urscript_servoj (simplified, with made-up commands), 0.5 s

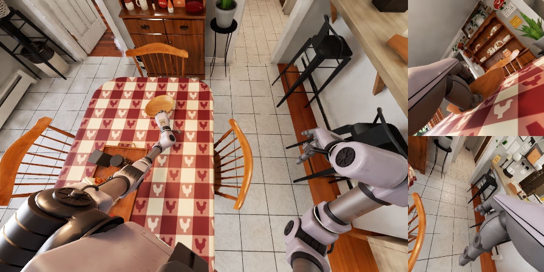R joints 35 15 118 -164 115 -172, 521 -204 1167, 0 0 -100, 100 0 0, 96, tips 15 -12 123, 26 105 124, 5 106 125, -16 106 122, -40 102 103. L joints 7 17 43 -112 -48 145, 514 517 828, 52 59 -61, -40 -46 -79, 0, tips 15 -34 123, 21 -49 123, 5 -46 123, -11 -44 120, -29 -52 109. Torso joints 703. Base. Head 30 67. Camera 210 29 1632, 34 19 -92, 50 -87 0
right: servoj([0.6060, 0.2586, 2.0644, -2.8562, 2.0067, -3.0086])
right: rq_move(0)
right: set_thumb([0.015, -0.012, 0.123])
right: set_index([0.026, 0.105, 0.124])
right: set_middle([0.005, 0.106, 0.125])
right: set_ring([-0.016, 0.106, 0.122])
right: set_little([-0.040, 0.102, 0.103])
left: servoj([0.1135, 0.2998, 0.7473, -1.9496, -0.8390, 2.5375])
left: rq_move(255)
left: set_thumb([0.015, -0.034, 0.123])
left: set_index([0.021, -0.049, 0.123])
left: set_middle([0.005, -0.046, 0.123])
left: set_ring([-0.011, -0.044, 0.120])
left: set_little([-0.029, -0.052, 0.109])
set_torso([0.703])
set_base([0.000, 0.000, 0.0000])
set_head([0.5229, 1.1694])

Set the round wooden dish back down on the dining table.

right: servoj([0.6066, 0.2583, 2.0631, -2.8556, 2.0062, -3.0083])
left: servoj([0.1766, 0.2966, 0.6112, -1.9396, -0.7505, 2.5649])
left: set_thumb([0.019, -0.069, 0.106])
left: set_index([0.019, -0.028, 0.111])
left: set_middle([0.005, -0.042, 0.121])
left: set_ring([-0.011, -0.043, 0.119])
left: set_little([-0.028, -0.049, 0.108])
set_head([0.5222, 1.1670])
